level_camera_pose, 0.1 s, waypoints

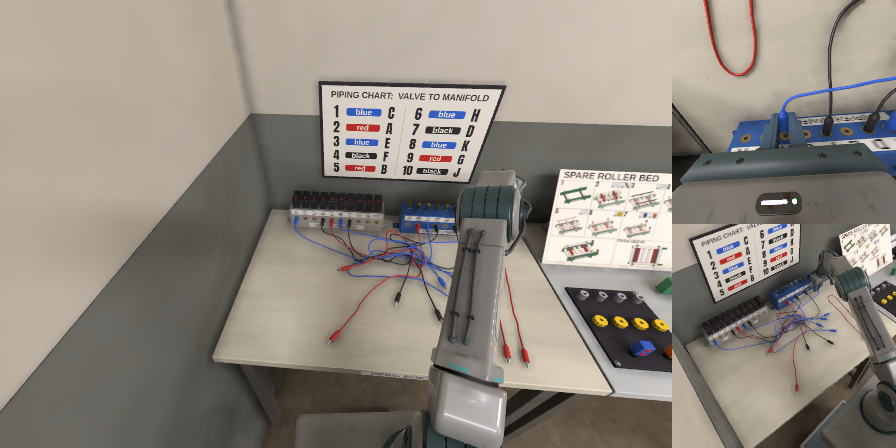R 477 654 691, 2 98 20, -100 0 8, 12. Base. Camera 706, 0 66 75, 100 0 0
R619664423502598520400500508012 B500500500

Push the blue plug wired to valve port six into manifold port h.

R620664427501598520400500508000
